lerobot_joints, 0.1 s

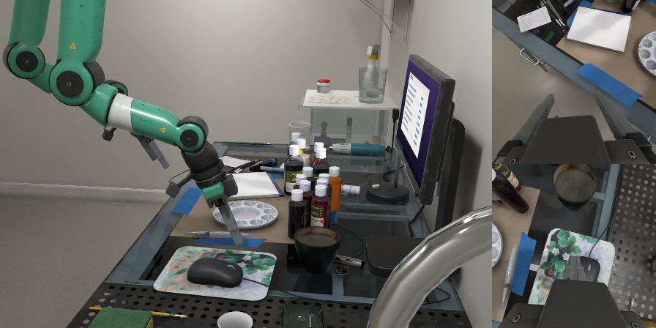R joints 33 -19 91 0 -51 0, 195 -325 76, 30 -19 -93, -54 -84 0, 0. L joints 0 -24 97 0 -44 0, 238 199 100, 48 0 -88, 0 -100 0, 80. Torso joints 549. Base. Camera -295 -1157 557, 50 81 -31, 85 -53 -1
{"right_j1.pos": 33.0, "right_j2.pos": -19.3, "right_j3.pos": 91.1, "right_j4.pos": 0.2, "right_j5.pos": -50.6, "right_j6.pos": -0.5, "right_grip.pos": 0, "left_j1.pos": -0.1, "left_j2.pos": -24.2, "left_j3.pos": 97.0, "left_j4.pos": 0.0, "left_j5.pos": -44.0, "left_j6.pos": 0.0, "left_grip.pos": 100, "t1.pos": 549.2, "forward.pos": 0.0, "left.pos": 0.0, "turn_left.pos": 0.0}

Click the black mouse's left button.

{"right_j1.pos": 33.9, "right_j2.pos": -19.3, "right_j3.pos": 90.5, "right_j4.pos": 0.4, "right_j5.pos": -50.1, "right_j6.pos": -1.0, "right_grip.pos": 0, "left_j1.pos": -0.1, "left_j2.pos": -24.2, "left_j3.pos": 96.9, "left_j4.pos": 0.0, "left_j5.pos": -44.0, "left_j6.pos": 0.0, "left_grip.pos": 100, "t1.pos": 549.2, "forward.pos": 0.0, "left.pos": 0.3, "turn_left.pos": 0.0}
